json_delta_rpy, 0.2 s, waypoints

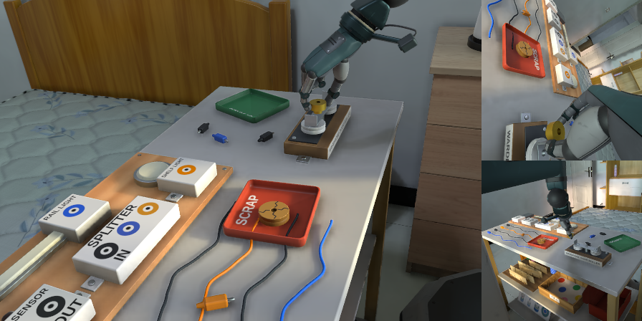R 498 130 108, 16 -22 -96, 81 59 0, 15, tips 15 26 124, 16 68 125, 7 44 63. Camera 392 923 447, 28 -82 -50, -96 -28 -8

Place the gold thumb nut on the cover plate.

{"arm": {"position": {"x": 5.2, "y": -53.0, "z": -3.1}, "rotation": {"roll": 0.0, "pitch": 0.0, "yaw": -6.5}, "grip": 0.00, "thumb": {"thumb_x": 0.9, "thumb_y": 9.7, "thumb_z": -2.1}, "index": {"index_x": 0.9, "index_y": -8.7, "index_z": -1.8}, "middle": {"middle_x": 0.0, "middle_y": 0.1, "middle_z": 0.0}}}
